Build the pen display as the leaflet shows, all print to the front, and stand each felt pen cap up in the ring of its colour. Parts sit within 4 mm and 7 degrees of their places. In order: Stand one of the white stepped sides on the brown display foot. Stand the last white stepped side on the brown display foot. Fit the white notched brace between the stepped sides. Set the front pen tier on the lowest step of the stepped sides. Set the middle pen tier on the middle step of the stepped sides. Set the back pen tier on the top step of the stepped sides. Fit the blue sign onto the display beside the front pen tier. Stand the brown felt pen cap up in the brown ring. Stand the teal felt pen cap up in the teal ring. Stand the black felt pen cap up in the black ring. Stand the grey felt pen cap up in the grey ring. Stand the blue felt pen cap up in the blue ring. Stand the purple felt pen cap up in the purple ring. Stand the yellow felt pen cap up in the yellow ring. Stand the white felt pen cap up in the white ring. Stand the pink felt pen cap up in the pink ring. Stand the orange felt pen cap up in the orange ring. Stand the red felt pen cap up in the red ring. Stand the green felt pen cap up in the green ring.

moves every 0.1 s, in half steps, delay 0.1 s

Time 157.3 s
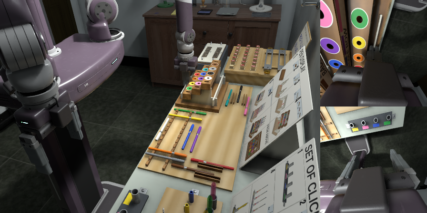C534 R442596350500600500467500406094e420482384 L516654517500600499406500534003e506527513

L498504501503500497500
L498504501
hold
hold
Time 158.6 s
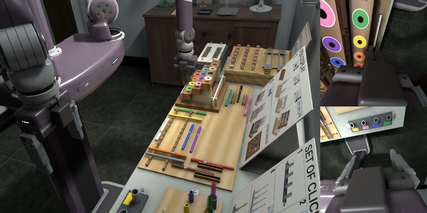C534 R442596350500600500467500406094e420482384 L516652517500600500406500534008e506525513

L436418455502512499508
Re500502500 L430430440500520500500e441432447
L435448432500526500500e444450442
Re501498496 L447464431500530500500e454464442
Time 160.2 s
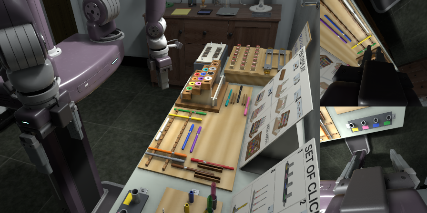C534 R442596350500600500467500406094e420481384 L492629471505600501460501592016e486502472

L502504435500534500500
L504508429500534500500
L505510424499534498500
L509512417497534497500
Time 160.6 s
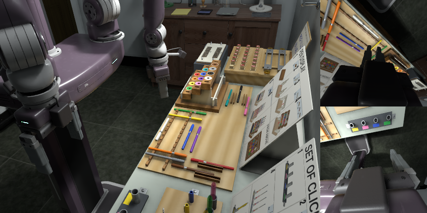C534 R442596350500600500467500406094e420481384 L492631457506600501483500599016e485503460

L512514412497534497500
L515518409499530496500
L517518415499526496500
L514514443498518499500
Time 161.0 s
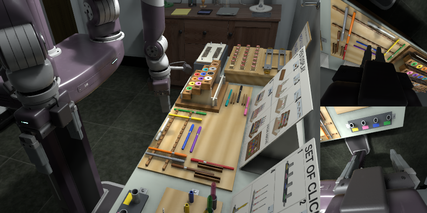C534 R442596350500600500467500406094e420481384 L495635439509600499506500600016e484508446

L506504476
L500498494
hold
hold
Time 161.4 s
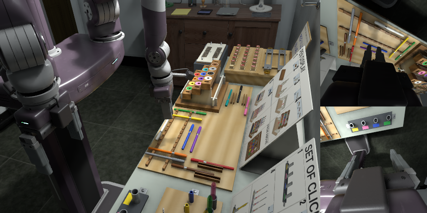C534 R442596350500600500467500406094e420481384 L496636434509600498512501599016e485510441

L501498498
L503504489498502501500
L506512474496504501500
L511518456494506502500
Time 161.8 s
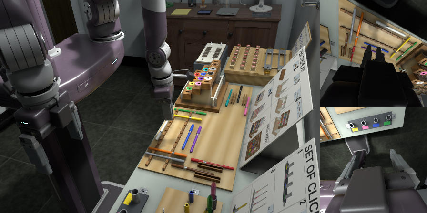C534 R442596350500600500467500406094e420481384 L497637432509600497512502599016e485510441

L515524440493510504500
L517532429493512504500
L519536423492514502500
L521538422496514501500
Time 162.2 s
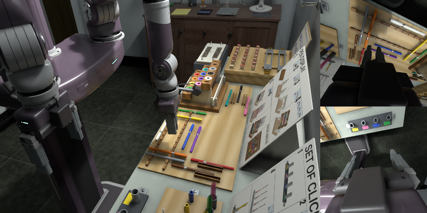C534 R442596350500600500467500406094e420481384 L500644419506600492520506598016e486517436

L524536427499514498500
L526536435501514496500
L527534445502512491500
L524528458503510489500
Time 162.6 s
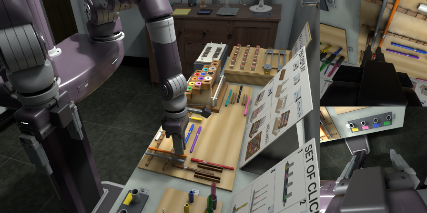C534 R442596350500600500467500406094e420481384 L505651406506600492529506596016e486528430

L525522469503508489500
L523516475503506489500
L516510483501504489500
L510504491
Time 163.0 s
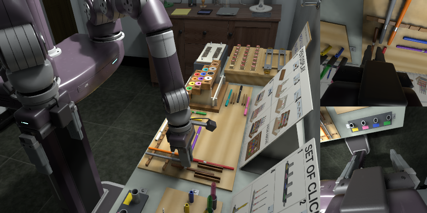C534 R442596350500600500467500406094e420481384 L511657397513599495535500594016e485537426

hold
hold
hold
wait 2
L501498504
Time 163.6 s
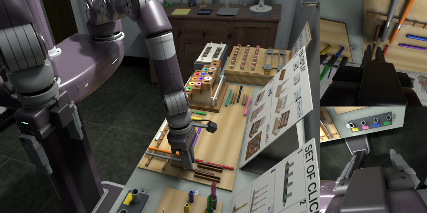C534 R442596350500600500467500406094e420481384 L512658397515599494535500594016e485538425

hold
hold
hold
L501512502
L501526504501500498500
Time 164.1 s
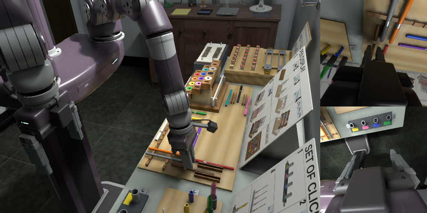C534 R442596350500600500467500406094e420481384 L512658397515599494535500594016e485538425

L501528504
L501520502
L499512502
L499508502
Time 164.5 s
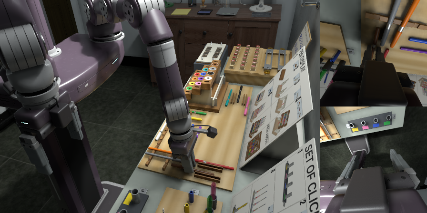C534 R442596350500600500467500406094e420481384 L512662397516599495535499594016e485543424

hold
hold
hold
L499502502500500500485
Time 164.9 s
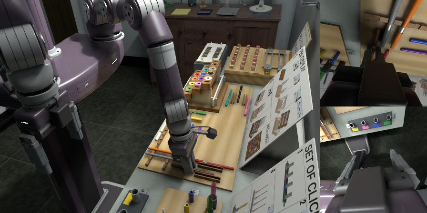C534 R441596350500600500467500406094e420481384 L512664397516599495535499594016e485544424

hold
hold
hold
hold
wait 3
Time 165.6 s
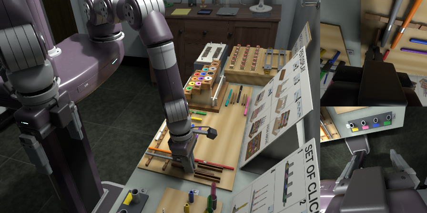C534 R442596350500600500467500406094e420481384 L512664397516599495535499594008e485544424

L499470504
L500434506499496502500
L505410517492474508500
L510404537487450514500
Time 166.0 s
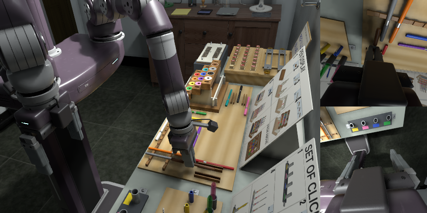C534 R442596349500600501467500406094e420481384 L513657397515599494535500594008e485538425

L519410555481434513500
L526420568479428506500
L531430579477426500500
L532436583476426496500
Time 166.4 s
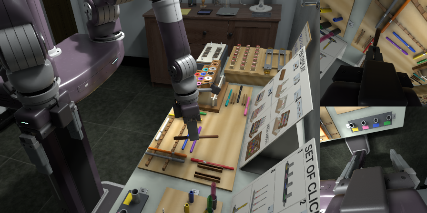C534 R442596350500600501467500406094e420481384 L517637409514598486485516598008e489519436

L533442586476426494500
L535448592476426494500
L532454597476424494500
L530456600477422492500
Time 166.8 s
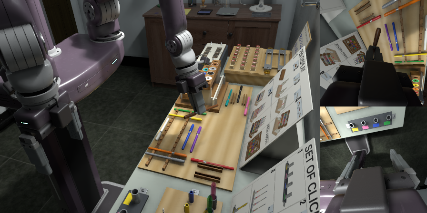C534 R442596350500600501467500406094e420481384 L523626427527594479439534572008e490507450

L529460602479420489500
L527462604480418487500
L528464606478418485500
L526468607478418485500
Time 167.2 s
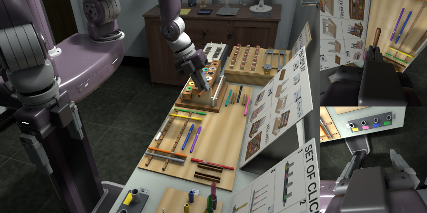C534 R442596350500600501467500406094e420481384 L529618447545588485415548522008e490500461

Re500498500 L524470607475420484500e493492545
L522472606475420482500
L522476606472420479500
L522478606471420477500
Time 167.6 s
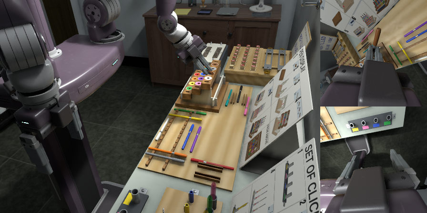C534 R442596350500600500467500406094e420481384 L534612469560580499425556464008e490497471

L522480606468422473500
L521482604468424471500
L521486602465424468500
L523488602464426466500
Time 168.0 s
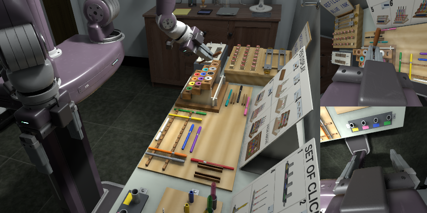C534 R442596350500600500467500406094e421481384 L539608490570569518469551420008e493499479

L526492601465428462500
L528496600464430458500
L534502599461432454500
L540508591463438454500
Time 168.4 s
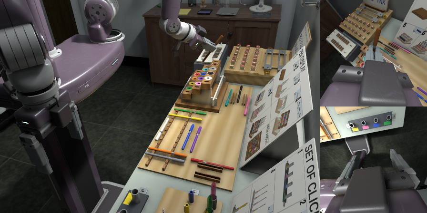C534 R442596350500600500467500406094e420481384 L545608511573557538526528407008e499505487

L541514570471454462500
L537514548481470474500
L521508525490484486500
L504502509
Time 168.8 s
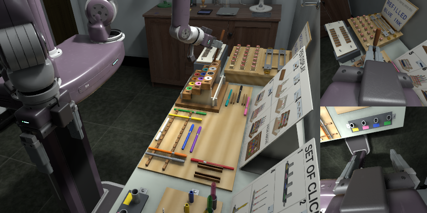C534 R442596350500600500467500406094e420481384 L554611524573547550556501417008e505514494

hold
hold
hold
hold
hold
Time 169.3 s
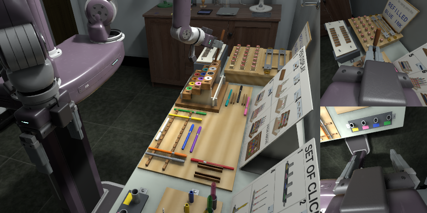C534 R442596350500600500467500406094e420481384 L554611525573547550557500418008e506515494

hold
L498498499
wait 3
L496506499498500499500
L494514500
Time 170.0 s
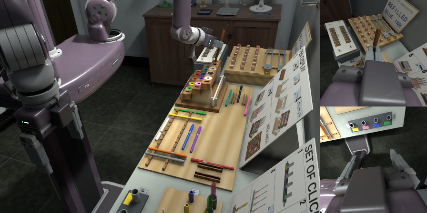C534 R442596350500600500467500406094e421481384 L554611524573547550557500418008e506515494

L496514501498500501500
L498508501500500500500
L498502499502500493500
L493500498509500487500
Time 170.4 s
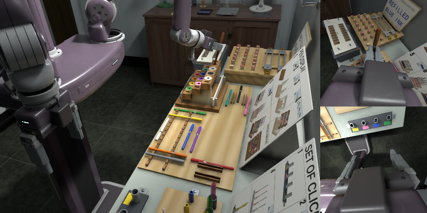C534 R442596350500600500467500406094e420481384 L553614524573547550557499418008e507517494

L488500493513500480500
L482502488516500475500
L483502490515500479500
L488502493510500485500
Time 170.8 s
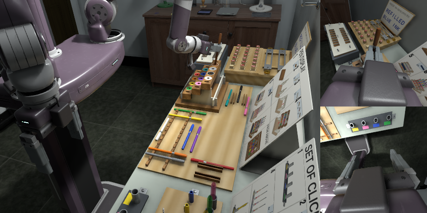C534 R442596350500600500467500406094e421481384 L551614523578533553557499418008e511526491

hold
hold
hold
L493508498505500495500
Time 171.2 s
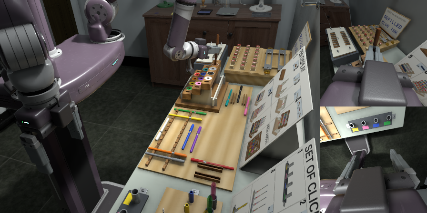C534 R442596350500600500467500406094e421481384 L550615522580526555557499418008e512532489

L491514496508500490500
L493514496508500490500
Re500498500 L493510498e493526496
L494506500501500498500
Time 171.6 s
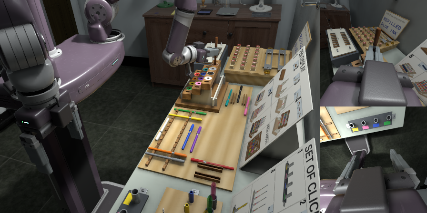C534 R442596350500600500467500406094e421481384 L549617521581519556557499418008e514538487

L496500501499500498511
hold
hold
hold
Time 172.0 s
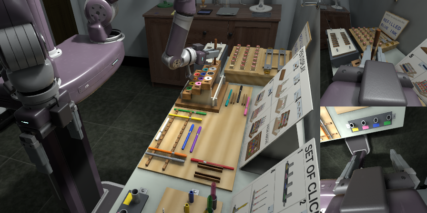C534 R442596350500600500467500406094e421481384 L549618521581518556557499418019e512540487

hold
hold
hold
hold
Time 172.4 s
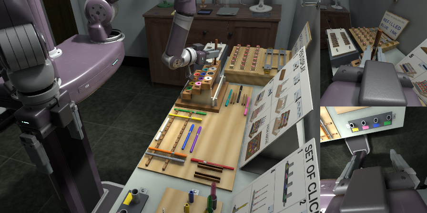C534 R442596350500600500467500406094e421481384 L549618521581518556557499418019e512540487

hold
hold
hold
hold
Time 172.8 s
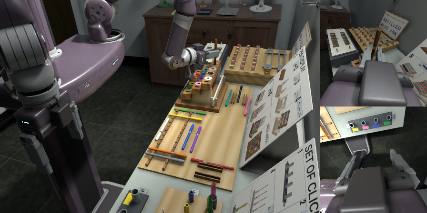C534 R442596350500600500467500406094e421481384 L549618521581518556557499418019e512540487

L478496485506504509500
L461492469516512523500
L465490460531528546500
L483492457544542567497
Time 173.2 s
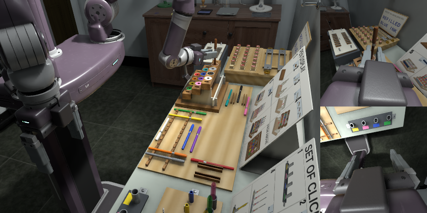C534 R442596350499600500467500406094e421481384 L546618519581520554555504416019e511538485

L507494457551550576500
L526498458549556578500
L537500461543562576500
L545500466538566573500
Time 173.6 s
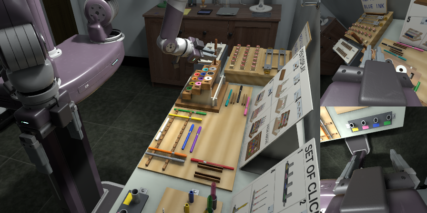C534 R442596350500600500467500406094e421481384 L546617509579548537507554416016e507520486

L550502470533570570500
L555506473526574566500
L560514478516576562500
L564524485511576559500
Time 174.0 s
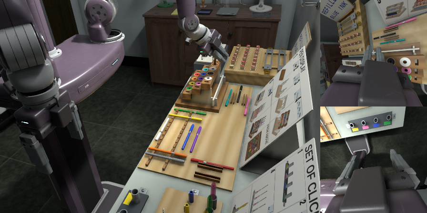C534 R442596350500600500467500406094e421481384 L557618502560578517441558445016e502506491

L559540503511574559500
L548556518515570558500
L528576534520566553500
L502594545521560542500
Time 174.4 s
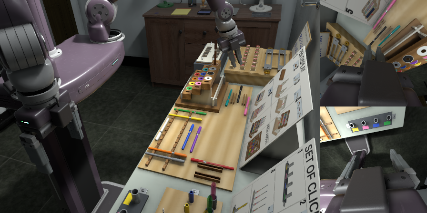C534 R442596350500600500467500406094e421481384 L569626503526597502404526493016e510517496

L484604550524550527500
L478604543526538512500
L480590528518522504500
L487570512
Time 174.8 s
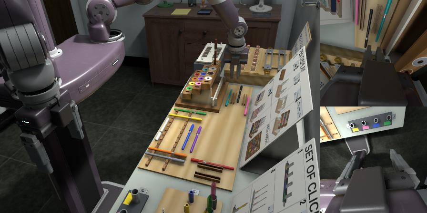C534 R442596350500600500467500406094e420481384 L569647513505599513405501531016e519538499

L492540502
hold
hold
hold
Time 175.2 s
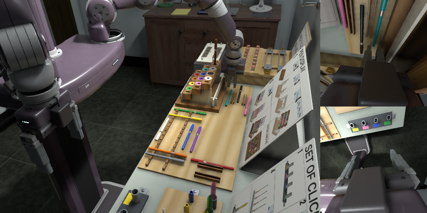C534 R442596350500600500467500406094e420481384 L567657514505599516406500535016e520546499

hold
hold
L496504493
L493508487501502502500
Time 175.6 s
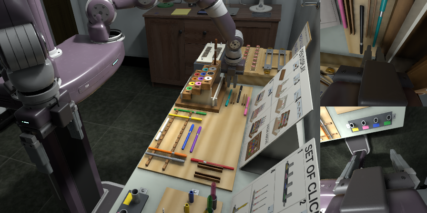C534 R442596350500600500467500406094e420481384 L567657514506599516406500535016e520546499

L493514489
L497516495
L498516501
L500512500
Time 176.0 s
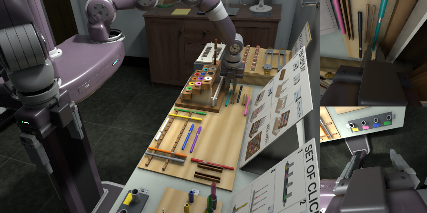C534 R442596350500600500467500406094e420481384 L566660512505599516407499535016e521548498

L498510501
L498508501
L498508501
L498506501
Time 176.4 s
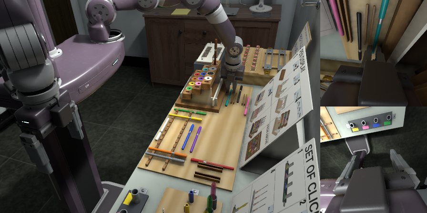C534 R442596350500600500467500406094e420481384 L566663512505599516406499535016e521551498

hold
hold
L498498501499500498484
hold
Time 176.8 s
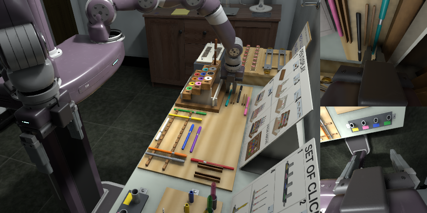C534 R442596350500600500467500406094e420481384 L566664512505599516406499535016e521552498

L498498501500500500500
hold
hold
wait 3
L503498512
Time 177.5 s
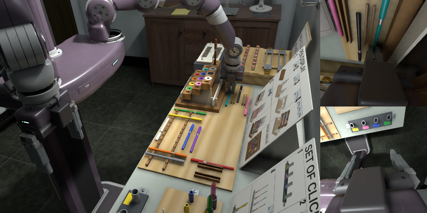C534 R442596350500600500467500406094e420481384 L566664512505599516407499535008e521552498

L509496527
L511496534
L513496534
L511498532
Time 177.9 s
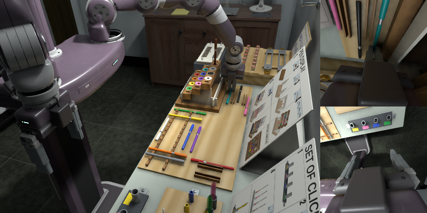C534 R442596350500600500467500406094e420481384 L568663517505599515406499535008e521553501

L510498530
L505500519
hold
hold
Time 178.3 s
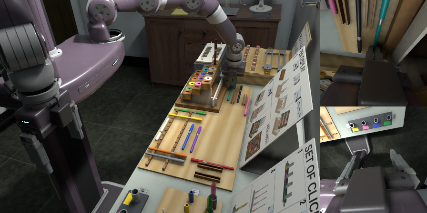C534 R442596350500600500467500406094e420481384 L570664523505599515406499535008e520556504

hold
L498498501500500500510
L498498501500500500508
hold
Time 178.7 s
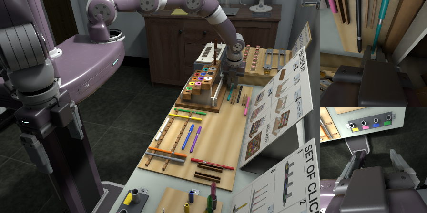C534 R442596350500600500467500406094e421481384 L570664523505599516406499535017e520556504

hold
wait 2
L499470498
L502444491
L499444465
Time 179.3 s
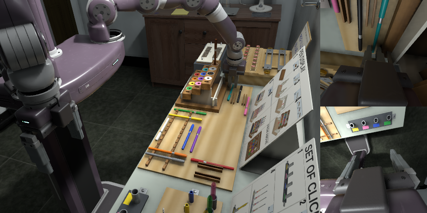C534 R442596350499600500467500406094e420481384 L571660523505599516406499535016e520555504

L490466445
L480496454
L475516476
L481516492
